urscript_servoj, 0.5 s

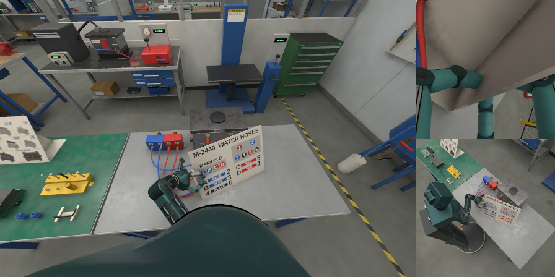R joints -56 -1 114 -43 -92 147, 375 103 120, 41 -76 -50, -60 -64 48, 1, tips 0 -12 137, 6 3 135, -6 3 135. Torso joints 761. Base. Camera 105 16 800, 61 14 -78, 22 -98 0
servoj([-0.9772, -0.0229, 1.9848, -0.7437, -1.6078, 2.5640])
rq_move(254)
set_thumb([0.000, -0.012, 0.137])
set_index([0.006, 0.003, 0.135])
set_middle([-0.006, 0.003, 0.135])
set_torso([0.761])
set_base([0.000, 0.000, 0.0000])

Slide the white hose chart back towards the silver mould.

servoj([-1.0921, -0.1169, 2.0807, -0.7635, -1.6396, 2.5965])
rq_move(238)
set_thumb([0.000, 0.006, 0.122])
set_index([-0.015, -0.009, 0.113])
set_middle([0.015, -0.008, 0.113])
set_base([0.000, 0.000, 0.0006])
